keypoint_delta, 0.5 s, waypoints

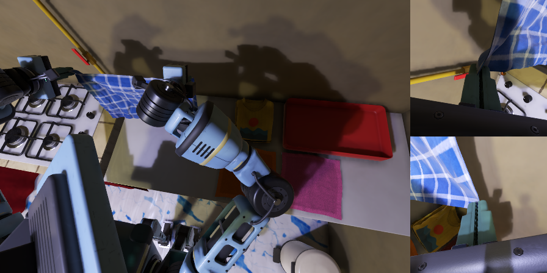R -101 448 349, 12 65 75, 11 -76 64, 2. L -497 448 417, 11 65 75, -10 76 -64, 2. Base. Camera 898, -10 93 35, 99 11 0

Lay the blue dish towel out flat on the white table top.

R537553623497518480498515489 L531552623497519480499515489 B500500500
